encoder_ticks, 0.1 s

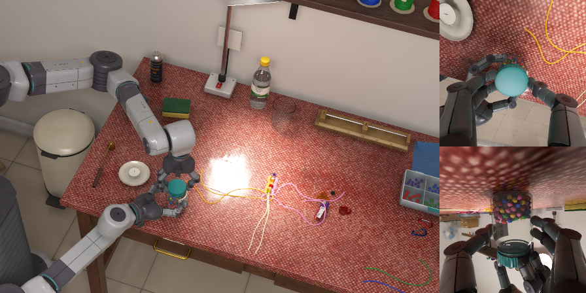R joints 73 5 -94 76 -12 -17 -12, 644 283 54, 50 81 -31, -85 53 0, 57, tips 0 -37 145, 12 37 147, -12 38 147. L joints 84 49 -66 101 78 -101 -115, 647 287 102, -1 0 -100, 96 29 -1, 47, tips 0 32 145, 12 -33 146, -12 -32 146. Torso joints 152. Camera 993 -781 1662, -14 62 -77, 95 30 7
2881,2105,974,2909,1907,1850,1911,57,0,-37,145,12,37,147,-12,38,147,3006,2605,1296,3198,2941,904,740,47,0,32,145,12,-33,146,-12,-32,146,152

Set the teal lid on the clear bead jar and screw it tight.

2884,2107,972,2908,1910,1860,1910,43,0,-8,136,12,13,141,-12,14,141,3006,2606,1296,3200,2938,905,737,32,0,3,135,12,-10,140,-12,-9,141,152
